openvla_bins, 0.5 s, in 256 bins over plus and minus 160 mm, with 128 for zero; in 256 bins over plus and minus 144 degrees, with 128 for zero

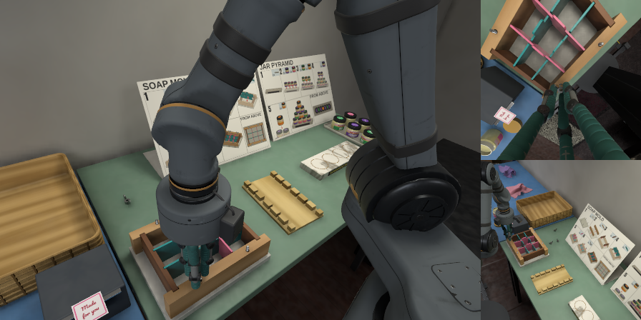R -77 199 476, -8 82 57, 84 -25 48, 15. Base. Camera 539, 8 -82 -57

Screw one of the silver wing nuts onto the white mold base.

127 134 133 128 128 128 0 128 128 128
